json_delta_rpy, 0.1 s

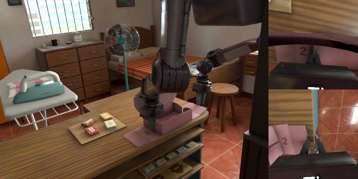R 380 -229 23, -1 13 -99, 6 -99 -13, 27. L 355 135 15, 5 1 -100, 6 -100 0, 2. Base. Camera -381 659 553, 80 -48 -35, -54 -84 -9

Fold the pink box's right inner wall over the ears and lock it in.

{"right": {"position": {"x": 0.2, "y": 2.3, "z": 4.3}, "rotation": {"roll": 2.8, "pitch": 0.2, "yaw": -0.4}, "grip": 0.26}, "left": {"grip": 0.00}}
